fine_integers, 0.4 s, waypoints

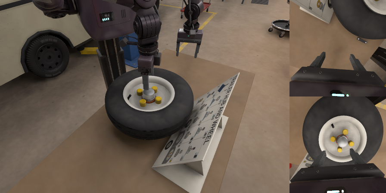R 456 10 262, 1 0 -100, -77 64 0, 78. L 330 294 225, 1 -1 -100, -65 -76 0, 80. Base. Camera 899 -212 664, -64 29 -71, 45 89 -4
45624,998,26234,-13330,28391,-29,7813,33045,29381,22489,29469,-10781,154,8045,0,0,0

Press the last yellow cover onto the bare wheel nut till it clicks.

44144,-1403,28178,-13337,28425,-41,8013,32954,29734,23082,29480,-10779,93,8045,6,-1,1
